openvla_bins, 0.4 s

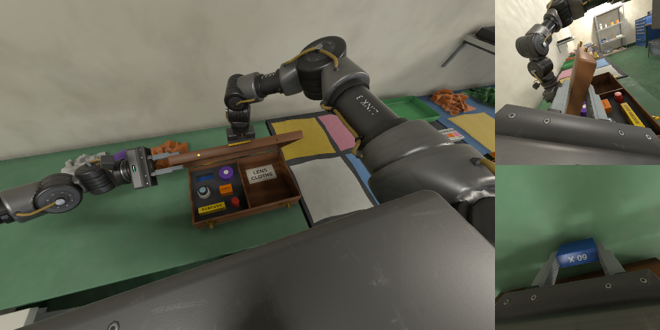R -27 -68 744, 0 56 83, 98 -17 11, 63. L -202 -12 478, 97 -21 15, 22 98 -3, 28. Base. Camera 609, 0 -56 -83

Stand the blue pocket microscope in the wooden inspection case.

134 116 119 128 127 128 124 128 128 128 130 129 130 64 128 128 128
